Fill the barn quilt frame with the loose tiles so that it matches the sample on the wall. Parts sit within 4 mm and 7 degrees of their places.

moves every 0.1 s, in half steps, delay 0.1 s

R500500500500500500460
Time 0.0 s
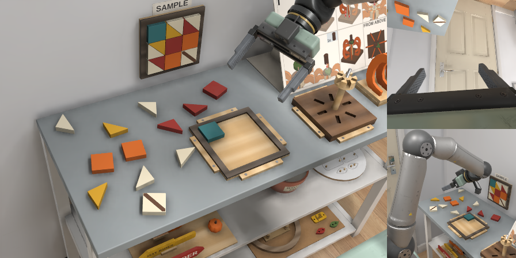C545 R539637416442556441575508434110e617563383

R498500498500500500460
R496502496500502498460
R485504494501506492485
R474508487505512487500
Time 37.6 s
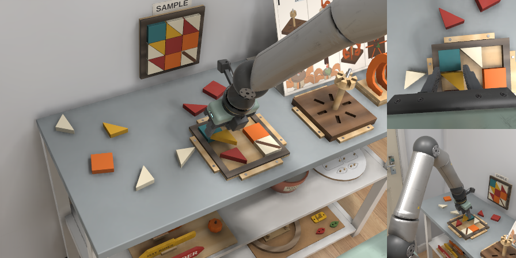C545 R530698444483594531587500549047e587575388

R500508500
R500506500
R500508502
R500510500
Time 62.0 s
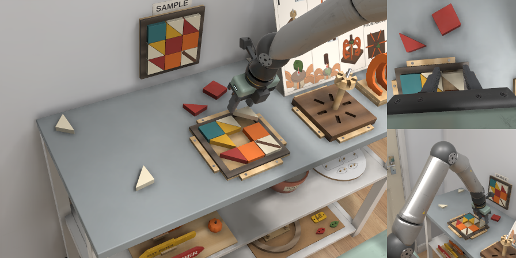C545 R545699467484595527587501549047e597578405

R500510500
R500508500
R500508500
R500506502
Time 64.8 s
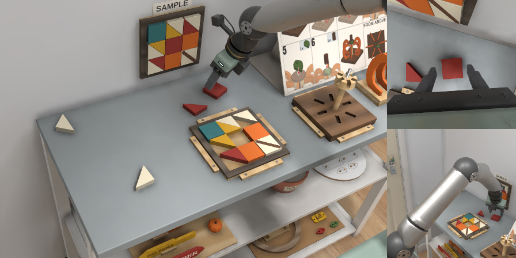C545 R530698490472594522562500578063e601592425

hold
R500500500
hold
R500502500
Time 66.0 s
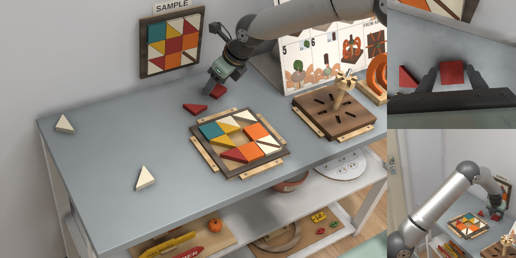C545 R529704491472594521562501578063e599596428

R500500500500498500482
hold
hold
hold
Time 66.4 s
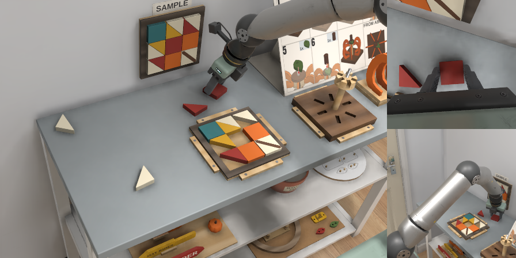C545 R529704491472594521562501579049e599597428

R500490500
R500476500500500500494
R500462496500502500500
R503454492500504498500
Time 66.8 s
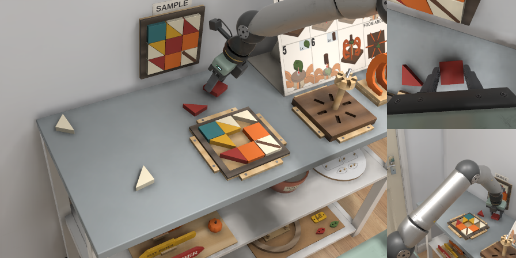C545 R529699491472594521562501578049e600594426

R507462473500506496500
R513478452501510494500
R520492429501516492500
R525496415499520490500
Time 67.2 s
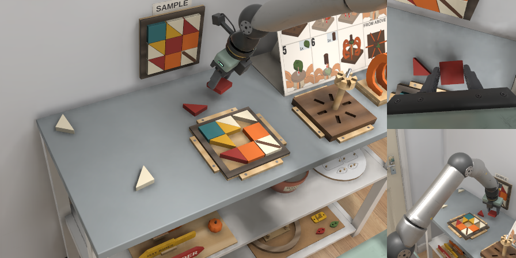C545 R531693483477594524567498574049e600588420

R526500409499522490500
R528502408499522490500
R528502408499522488500e485468435
R526504409499522488500
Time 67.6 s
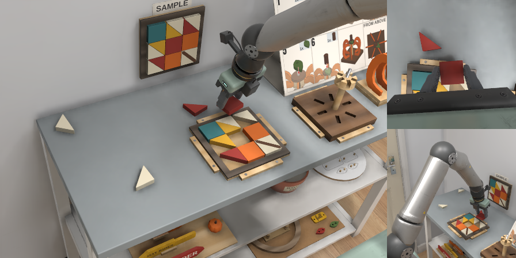C545 R538693463487596526578493562049e596578404

R523508419499520490500
R519508434499516492500
R515508456497510494500
R507506475498506496500
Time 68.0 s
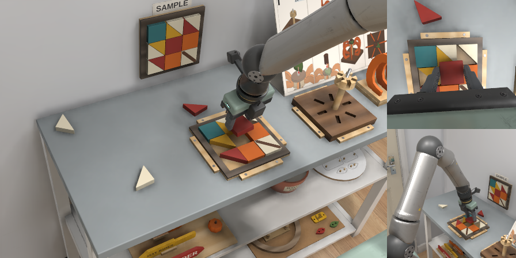C545 R542695447497596527585488552049e593573392

R503504490
hold
hold
hold
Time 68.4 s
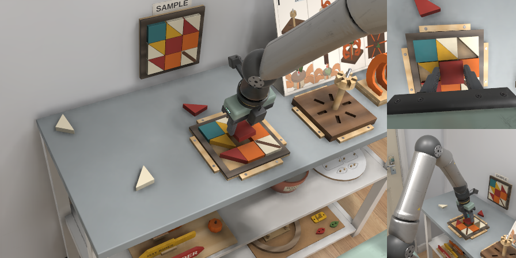C545 R543696445499597526586488550049e592573391

R498502500
R498506498
R498510498
R500510498
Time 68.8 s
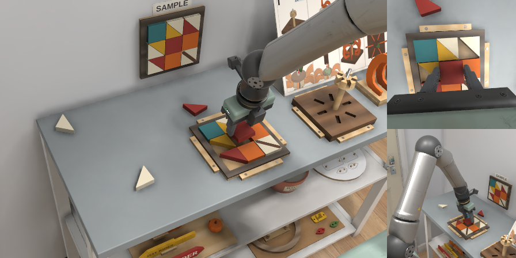C545 R543697445499597526586488550049e592574391

R498508500
R496506500
R496504500502502504500
R498504500503502512500
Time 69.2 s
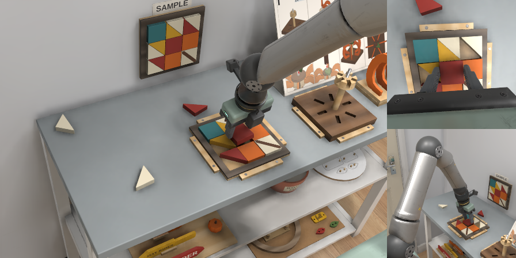C545 R542698445498597526586488550049e591574391

R500506500506500517500
R502508500506500517500
R504508498504500518500
R504506500503500514500
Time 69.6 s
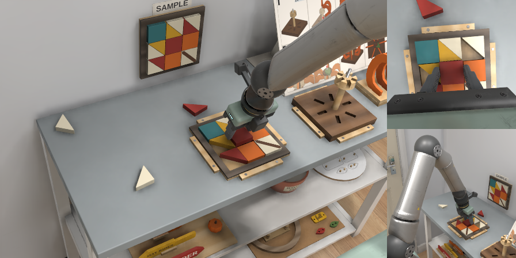C545 R543700445485594530587498549049e592573390

R502506500
R498506500500500502500
R500504500
R502500500500500500510
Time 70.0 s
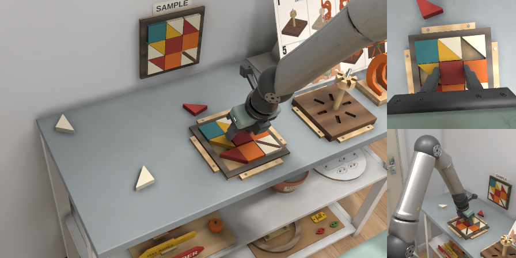C545 R543701445482594531587500549049e592573390

R500500500500500500506
R500500500
hold
hold
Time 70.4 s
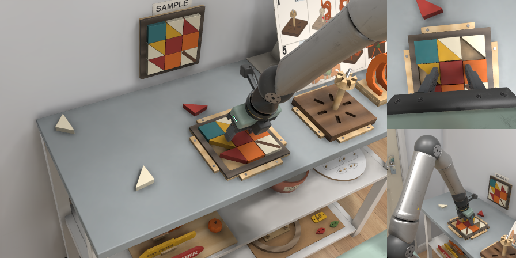C545 R543701445482594531587500549055e592573390

hold
R500488500
R500474500
R496466504500498500500
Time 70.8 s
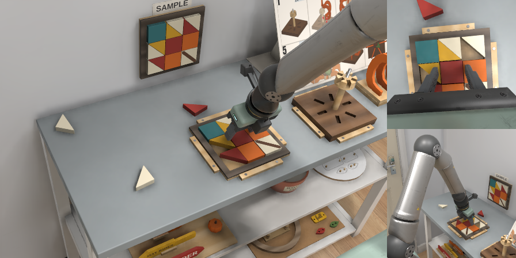C545 R543699445482594531587500549055e593573390

R489466511500496500505
R477478525500492500500
R462490540500488500500
R450498556500484498500
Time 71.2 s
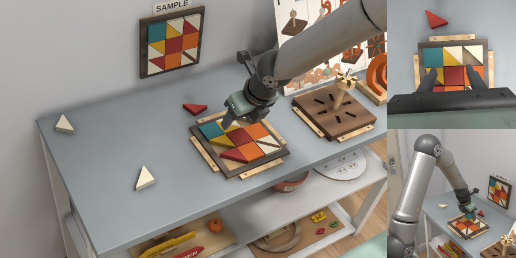C545 R539693448481594530585500553060e597571391

R444500560500482498500
R442506561498482500500
R446512560498482500500
R455518551500486500500
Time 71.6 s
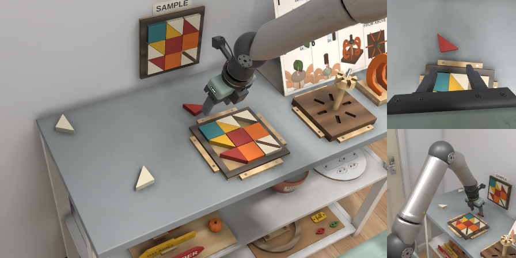C545 R527694461478594526577500564060e594578403

R464520538500490500500
R476518523500492502500
R489514511
hold
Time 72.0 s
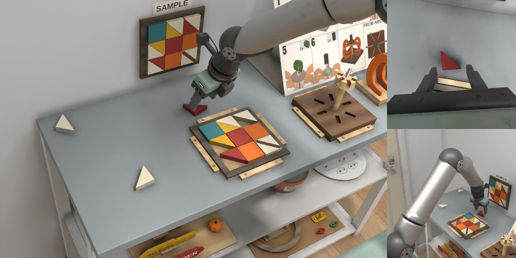C545 R520698469476594524572500569060e591587412

hold
hold
R498514502
R496526504
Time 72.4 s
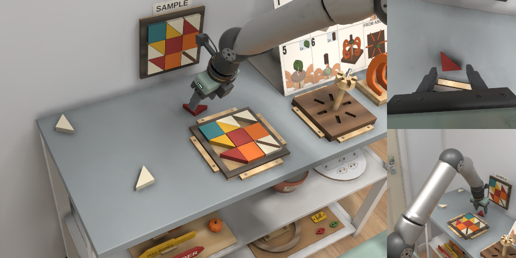C545 R520699469476594524572500569060e591587412

R496526504
R498516502502500500500
R500508502
hold
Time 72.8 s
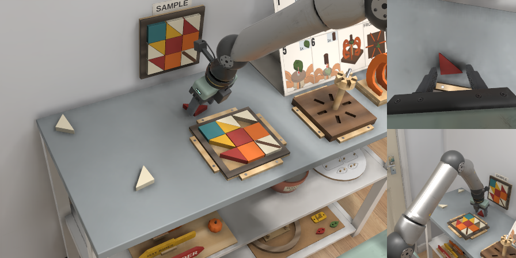C545 R519704470476594525572500570060e588589414

hold
R500500500
R500500500500500500483
hold
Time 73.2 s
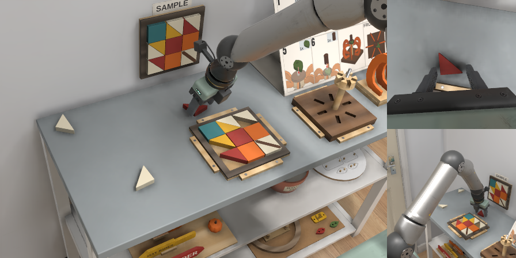C545 R519704470476594525572500569060e588589414

hold
hold
R500498500
R500484500500500500494
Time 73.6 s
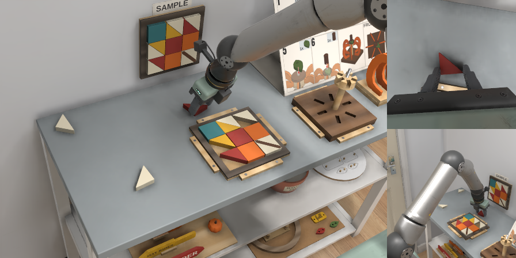C545 R519703470476594525572500569047e588589414

R500468500
R504458498
R513458493498502500500
R533470486498508504500
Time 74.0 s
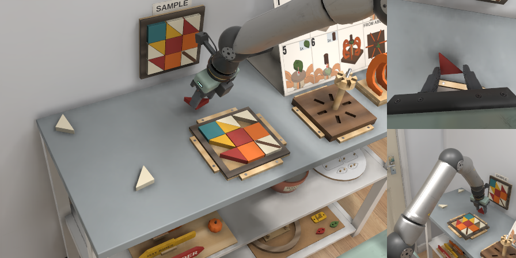C545 R520696469476594525572500569046e590586412

R552486478497512508500
R567496471497516510500
R575500466497518512500
R577502464497518512500
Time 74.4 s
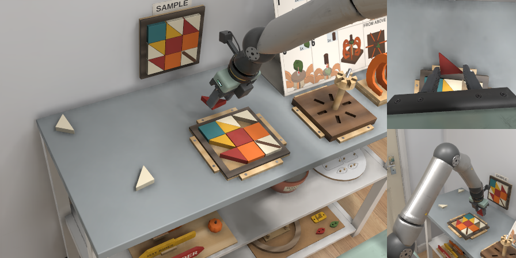C545 R534693463472592526580507560046e601577405

R575504468497518512500
R563508473499514510500
R548510479499512506500
R529508487498508504500
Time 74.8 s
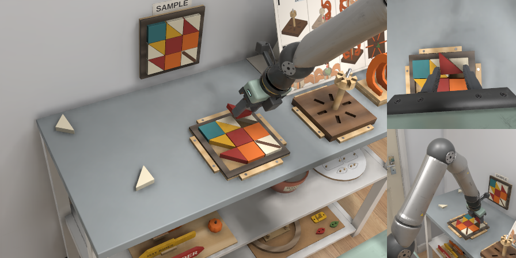C545 R548695457468590529585514551046e609572401

R513506493
R506504497
hold
hold
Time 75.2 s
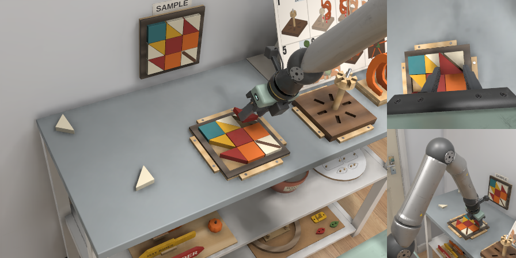C545 R550696456467590529586515549046e610571401

hold
hold
R500500500499500492500
R500498500496500482500
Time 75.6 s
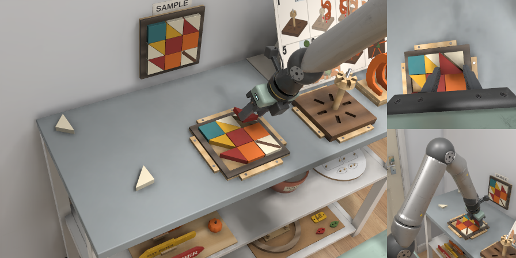C545 R550696456469591529586513549046e608571400

R498498500494500479500
R500498502494500479500
R500498500494500481500
R500498500496500480500e480508502
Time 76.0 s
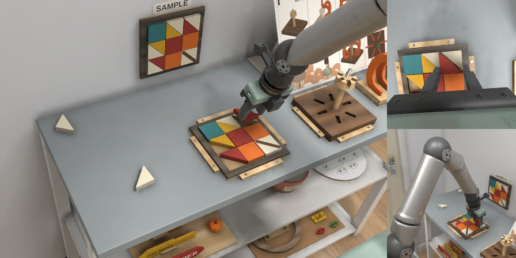C545 R550695456482595525587503549046e604572399

R500498500496500478500
R498500500494500481500
R498504500497500488500
R500508502
